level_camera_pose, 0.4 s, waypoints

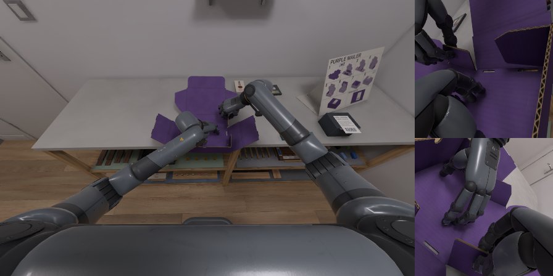R 109 528 506, 0 97 24, -100 0 3, 0, tips 20 42 123, 24 55 120, 6 55 117, -15 75 121. L 6 588 410, -1 100 0, -69 0 -72, 96, tips 17 13 122, 29 -106 123, 6 -105 124, -18 -107 121. Base. Head 0 55. Camera 1406, 0 82 57, 100 0 0
R527632377500597524400500503000t500500500i500500500m500500500r500500500 L502647352499600500431500428096t500500500i500500500m500500500r500500500 B500500500 E500500

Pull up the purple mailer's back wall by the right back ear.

R527632370499586551400498502000t507531483i499486493m500488493r500501500 L501649352497600498431496427096m500494501 E502498
